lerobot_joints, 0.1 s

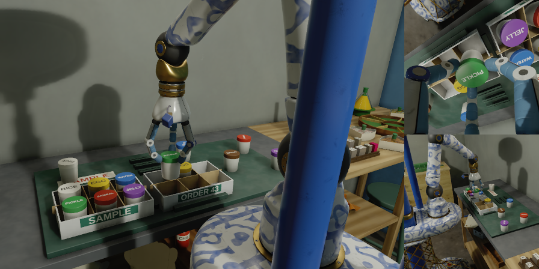R joints -11 6 7 125 -1 49 -11, 384 104 148, 0 0 -100, 87 50 0, 45, tips 0 -29 147, 26 16 147, -27 17 147. Torso joints 513. Base. Camera -250 398 453, 81 -48 -34, -50 -87 4
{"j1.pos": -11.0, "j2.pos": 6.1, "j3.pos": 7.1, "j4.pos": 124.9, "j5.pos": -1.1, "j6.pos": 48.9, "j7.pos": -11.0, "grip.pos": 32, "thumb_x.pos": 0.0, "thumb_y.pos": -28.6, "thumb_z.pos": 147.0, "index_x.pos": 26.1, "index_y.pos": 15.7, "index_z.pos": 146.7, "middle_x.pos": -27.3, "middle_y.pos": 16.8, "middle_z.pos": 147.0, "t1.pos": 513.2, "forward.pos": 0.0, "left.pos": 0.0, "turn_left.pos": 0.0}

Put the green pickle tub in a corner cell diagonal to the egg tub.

{"j1.pos": -10.8, "j2.pos": 7.5, "j3.pos": 7.0, "j4.pos": 126.0, "j5.pos": -1.4, "j6.pos": 46.4, "j7.pos": -11.6, "grip.pos": 21, "thumb_x.pos": 0.0, "thumb_y.pos": -22.9, "thumb_z.pos": 145.6, "index_x.pos": 21.0, "index_y.pos": 12.0, "index_z.pos": 145.0, "middle_x.pos": -20.1, "middle_y.pos": 11.9, "middle_z.pos": 144.7, "t1.pos": 513.2, "forward.pos": 0.0, "left.pos": 0.0, "turn_left.pos": 0.0}
